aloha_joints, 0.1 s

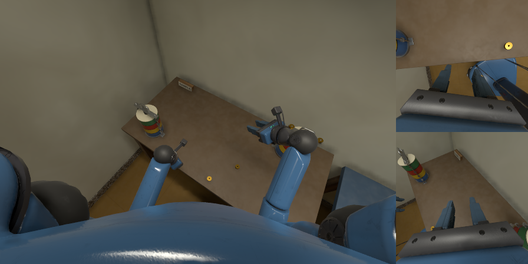R joints 17 -6 134 34 -92 137, 481 -208 1108, 64 39 -66, 59 -81 9, 36. L joints -16 -17 120 0 -87 148, 372 135 911, 25 -6 -97, -72 -68 -14, 50. Torso joints 788. Base. Camera 97 5 1697, 50 4 -87, 7 -100 0
[-0.277, -0.303, 2.089, -0.008, -1.526, 2.584, 0.53, 0.301, -0.104, 2.347, 0.600, -1.598, 2.394, 0.39, 0.788, 0.000, 0.000, 0.000]

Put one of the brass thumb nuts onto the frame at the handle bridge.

[-0.431, -0.249, 1.979, -0.022, -1.538, 2.650, 0.53, 0.302, -0.103, 2.346, 0.601, -1.598, 2.393, 0.39, 0.788, 0.000, 0.000, 0.000]
